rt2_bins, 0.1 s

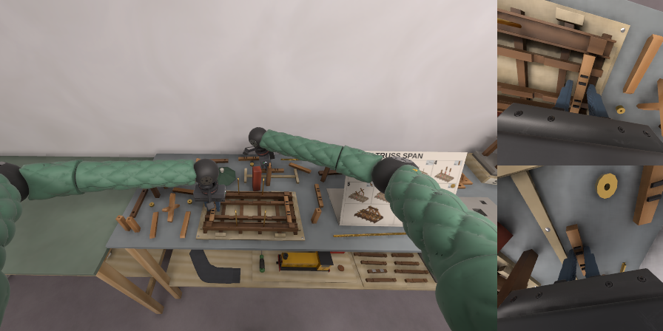R 855 -84 897, 1 -30 -95, 100 4 0, 15. L 600 157 924, 0 0 -100, -1 100 0, 28. Base. Head 1 43. Camera 149 4 1593, 72 2 -69, 3 -100 0

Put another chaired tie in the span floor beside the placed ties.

0 128 128 130 128 128 128 255 128 128 131 128 128 128 190 128 128 128 128 128
